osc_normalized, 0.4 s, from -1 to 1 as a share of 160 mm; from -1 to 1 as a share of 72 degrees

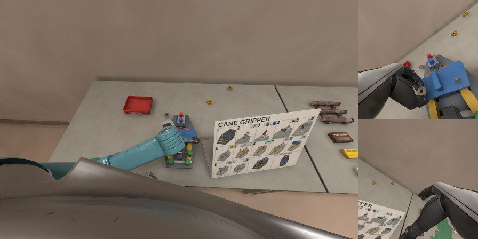R 426 -363 1298, 0 0 -100, 100 0 0, 96, tips 15 -12 123, 21 106 124, 4 106 125. L 352 125 877, 0 0 -100, -85 -52 0, 25, tips 16 -26 125, 24 -65 125, 6 -65 126. Base. Head 15 57. Camera 112 18 1426, 52 14 -84, 26 -97 0

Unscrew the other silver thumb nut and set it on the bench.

[0.000, 0.000, 0.000, 0.000, 0.000, 0.000, -1.00, 0.000, 0.000, 0.000, 0.000, 0.000, 0.000, 0.000, 0.000, 0.000, 0.002, -0.005, 0.040, 0.002, -0.004, -0.582, 0.28, -0.004, 0.040, 0.002, -0.001, -0.042, 0.000, 0.000, -0.043, 0.001, 0.000, 0.000, 0.000, 0.000, 0.000]
